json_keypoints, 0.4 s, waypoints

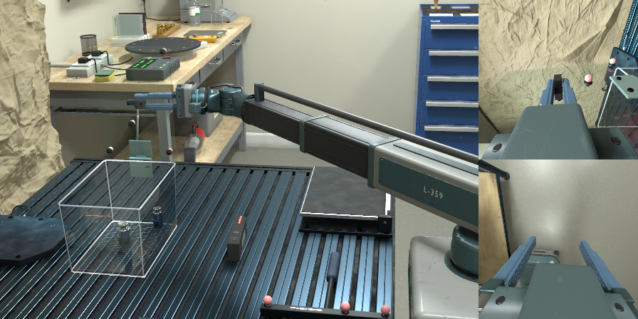R 793 -169 94, 0 0 -100, 0 -100 0, 80. L 593 981 337, -17 98 2, 3 3 -100, 14. Camera -1067 350 821, 91 21 -35, 21 -98 -4
{"right": {"points": [793.3, -169.0, 214.0, 793.1, -119.1, 94.0, 793.1, -219.1, 94.0]}, "left": {"points": [613.9, 862.5, 334.1, 593.7, 981.2, 319.8, 592.5, 980.2, 353.5]}}

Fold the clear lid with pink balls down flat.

{"right": {"points": [793.3, -169.2, 214.2, 793.1, -119.2, 94.2, 793.1, -219.2, 94.2]}, "left": {"points": [566.5, 862.2, 333.3, 550.5, 981.3, 319.6, 540.3, 979.3, 348.4]}}
